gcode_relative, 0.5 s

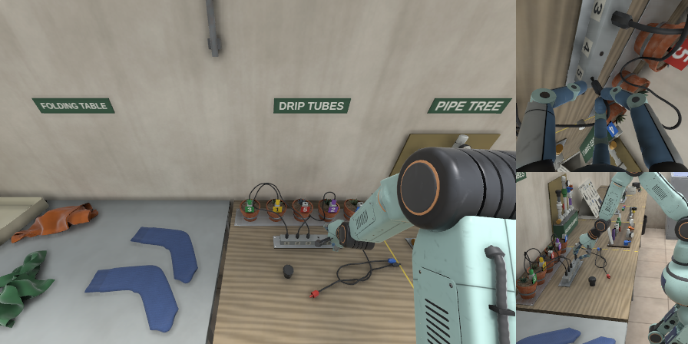R 555 -99 900, 63 -12 -77, 76 -14 64, 18, tips 0 -34 147, 8 2 145, -9 3 146. Base. Camera 60 210 1550, 82 0 -58, 0 -100 0

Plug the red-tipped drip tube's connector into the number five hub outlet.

G91 G1 X0.8 Y4.8 Z-4.3 A0.0 B0.0 C0.0 S3.4
